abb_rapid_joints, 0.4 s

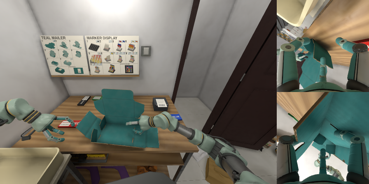R joints 41 40 -49 112 -136 56 61, 545 -67 49, 49 69 -54, -86 47 -19, 69, tips 0 -43 145, 37 21 146, -37 22 146. L joints 72 56 -66 76 -102 106 49, 530 319 97, -2 -57 -82, 42 74 -53, 78, tips 0 48 146, 41 -24 147, -41 -23 147. Torso joints 282. Base. Head -12 30. Camera 111 -17 562, 84 -18 -50, -21 -98 0
T_ROB_R: MoveAbsJ [40.6,40.1,-48.8,112.0,-136.2,56.3,60.7], vmax, fine, tool0;
T_ROB_R: g_MoveTo 69.3;
T_ROB_R: Set_thumb [0.0,-42.8,145.1];
T_ROB_R: Set_index [36.9,21.0,145.9];
T_ROB_R: Set_middle [-36.7,21.7,145.7];
T_ROB_L: MoveAbsJ [72.1,55.9,-65.5,75.6,-102.1,105.7,49.3], vmax, fine, tool0;
T_ROB_L: g_MoveTo 78.4;
T_ROB_L: Set_thumb [0.0,47.5,146.4];
T_ROB_L: Set_index [40.7,-23.7,146.6];
T_ROB_L: Set_middle [-40.8,-23.3,146.7];
Set_torso [281.7];
Set_base [0.0,0.0,0.0];
Set_head [-12.1,30.2];

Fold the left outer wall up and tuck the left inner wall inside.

T_ROB_R: MoveAbsJ [38.6,39.8,-48.8,111.1,-136.3,54.1,60.1], vmax, fine, tool0;
T_ROB_R: g_MoveTo 85.4;
T_ROB_R: Set_thumb [0.0,-39.3,145.4];
T_ROB_R: Set_index [63.8,28.3,143.8];
T_ROB_R: Set_middle [-36.9,21.9,145.7];
T_ROB_L: MoveAbsJ [61.2,59.2,-58.3,102.7,-106.4,86.6,84.1], vmax, fine, tool0;
T_ROB_L: Set_thumb [0.0,47.7,146.2];
T_ROB_L: Set_index [40.6,-23.7,146.6];
T_ROB_L: Set_middle [-40.8,-23.1,147.0];
Set_base [0.1,0.0,0.0];
